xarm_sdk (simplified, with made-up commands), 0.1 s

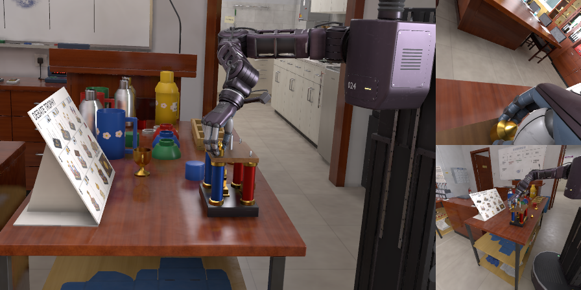R 489 -64 929, 0 0 -100, 92 40 0, 18, tips 12 24 104, 20 54 105, 5 54 104, -8 33 49, -18 34 44. Base. Camera 1051 1065 1245, -43 -87 -23, -90 43 5
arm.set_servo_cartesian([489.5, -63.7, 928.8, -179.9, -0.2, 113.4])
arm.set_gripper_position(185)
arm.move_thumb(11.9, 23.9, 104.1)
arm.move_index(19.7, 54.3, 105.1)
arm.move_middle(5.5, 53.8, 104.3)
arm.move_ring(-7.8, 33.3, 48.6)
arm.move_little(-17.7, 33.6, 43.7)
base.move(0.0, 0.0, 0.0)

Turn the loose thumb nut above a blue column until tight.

arm.set_servo_cartesian([490.2, -63.2, 929.4, -180.1, 0.2, 97.6])
arm.set_gripper_position(43)
arm.move_thumb(12.3, 25.9, 103.7)
arm.move_index(19.7, 53.3, 104.6)
arm.move_middle(5.5, 53.3, 103.8)
arm.move_ring(-7.8, 33.8, 48.2)
arm.move_little(-17.3, 33.2, 44.1)
base.move(0.0, -0.1, 0.0)
